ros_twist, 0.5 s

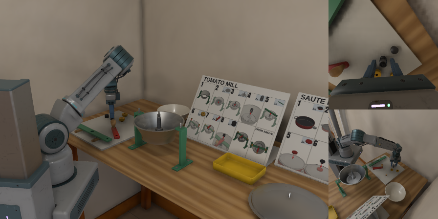R 639 -52 42, 0 0 -100, 97 25 0, 41. Camera -849 -505 656, 93 11 -36, 12 -99 0

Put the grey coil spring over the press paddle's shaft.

twist: {linear: {x: 0.000, y: 0.000, z: -0.009}, angular: {x: 0.00, y: 0.00, z: 0.00}}
gripper: {position: 0.001}
